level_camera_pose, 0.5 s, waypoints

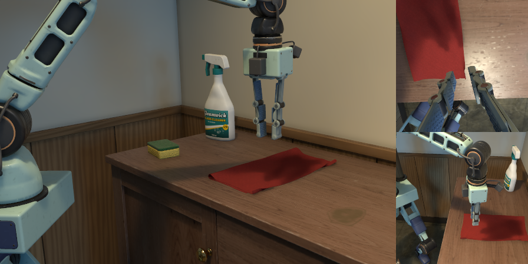R 148 286 1182, 0 100 1, 76 0 -65, 27. Camera 429, -1 24 97, 100 5 0
R537572545500600501576500435027

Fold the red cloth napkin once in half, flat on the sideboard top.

R529593537500600501571501429024
